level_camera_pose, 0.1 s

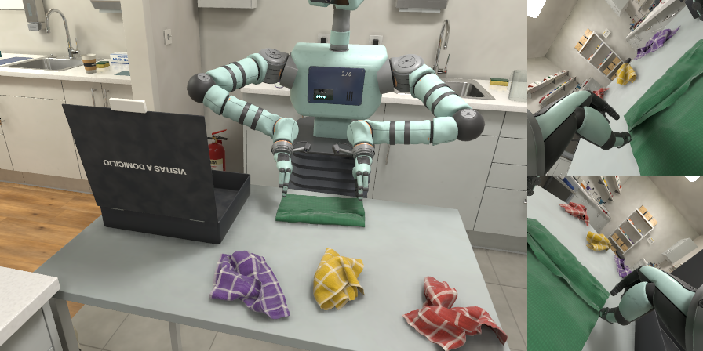R 66 542 1029, -2 95 -30, -8 -30 -95, 16, tips 13 19 105, 13 59 105, 5 37 63. L 278 541 1011, -3 95 -31, 8 31 95, 16, tips 13 -19 105, 13 -59 105, 5 -37 63. Base. Camera 598, 0 43 90, 100 -1 0
R516635507498595470492470405016t500500500i500500500m500500500 L569635503497595469508531595016t500500500i500500500m500500500 B500500500

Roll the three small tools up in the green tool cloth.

R517635512498598480490480403016i500499500m500500499 L570635507498598479510521597016
